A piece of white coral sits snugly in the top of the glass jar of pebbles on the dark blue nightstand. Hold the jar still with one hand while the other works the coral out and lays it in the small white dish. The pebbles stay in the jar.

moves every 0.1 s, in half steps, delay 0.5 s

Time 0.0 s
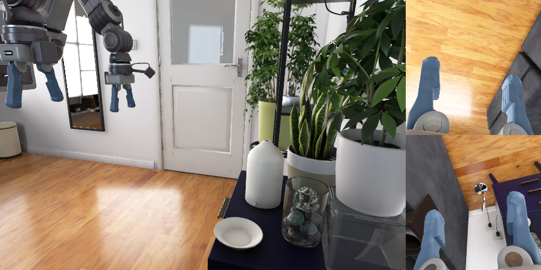C516 R426516360500600500528500596072e373429344 L442530430500600500472500404072e405429450

hold
B502500504
B507502515
B514504529
B520506543
B525507555
B530509564
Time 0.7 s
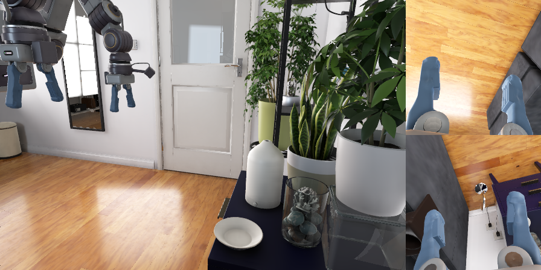C516 R426516361500600500528500596072e374429344 L442530430500600500472500404072e405429450

B533510570
B534510573
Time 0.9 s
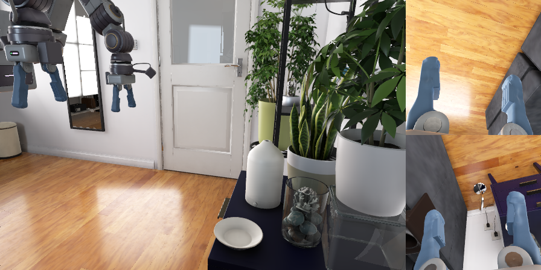C516 R429516362500600500525500597072e376429344 L443530432500600500475500403072e405429451

B533510573
B531510569
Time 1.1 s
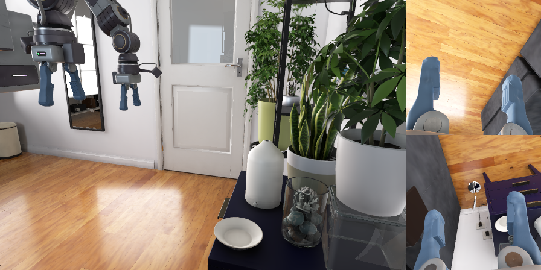C516 R439516371500600500516500599072e390429348 L447530441500600500484500401072e407429457

B528509562
B524507553
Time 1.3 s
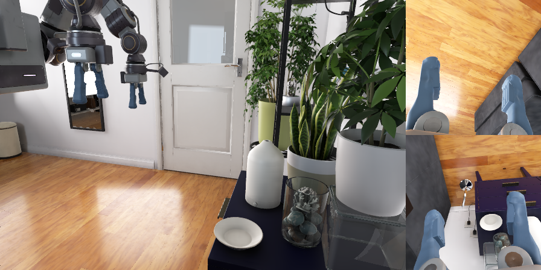C516 R450516380500600500505500600072e403429353 L451530451500600500494500400072e410429463

B519506541
B512504527
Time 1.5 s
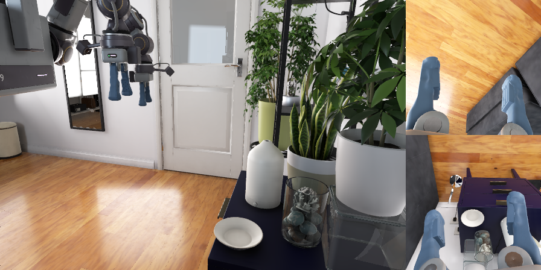C516 R458516389500600500497500600072e410429356 L453530460500600500503500400072e410429466

B506501512
hold
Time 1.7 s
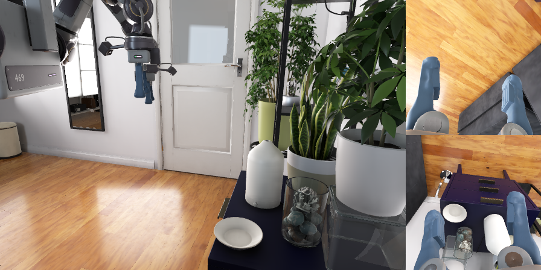C516 R468516403500600500485500599072e428429366 L454530473500600500515500401072e411429476

hold
hold
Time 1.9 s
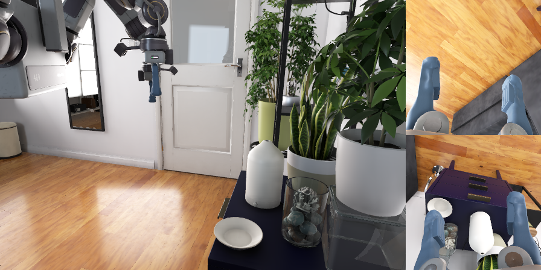C516 R473516412500600500478500598072e435429372 L454530480500600500522500402072e411429480

hold
hold
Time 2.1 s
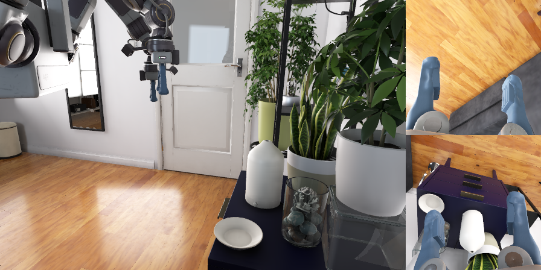C516 R475516415500600500476500597072e437429374 L454530483500600500524500403072e411429481

hold
R500502500 L500502500
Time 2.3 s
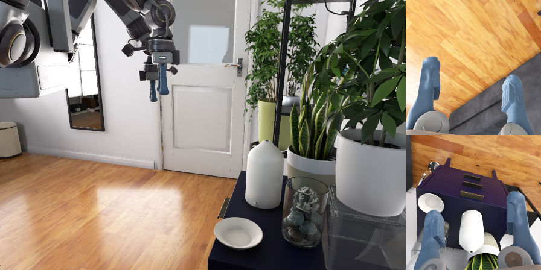C516 R474516414500600500476500597072e437429374 L454530482500600500524500403072e411429481

R500510500e500510500 L500510500e500510500
R500526500e500526500 L500526500e500526500
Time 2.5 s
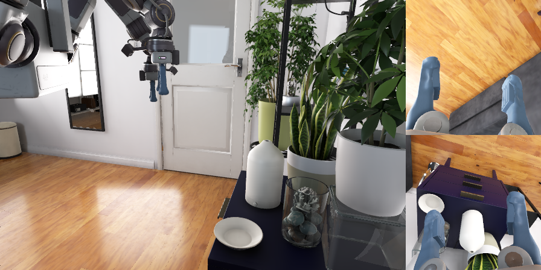C516 R474516414500600500476500597072e437429373 L454530482500600500524500403072e411429481

R500544500e500542500 L500542500e500542500
R500558500e503554501 L500558500e504554500
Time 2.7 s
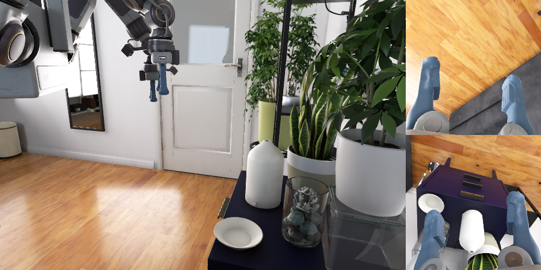C516 R474516414500600500476500597072e437429373 L454530482500600500524500403072e411429481

R500564500e505558502 L500566500e507560501
R500562500e503558501 L500564500e504560500
